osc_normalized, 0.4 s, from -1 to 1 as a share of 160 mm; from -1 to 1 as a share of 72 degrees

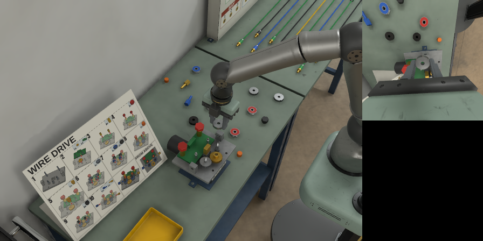R 450 216 167, 0 0 -100, -100 0 0, 36. Base. Camera 43 991 1249, 37 -51 -78, -82 -58 -1

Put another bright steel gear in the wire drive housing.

[-0.156, 0.258, -0.111, 0.000, 0.000, 0.000, 0.53, 0.000, 0.000, 0.000]
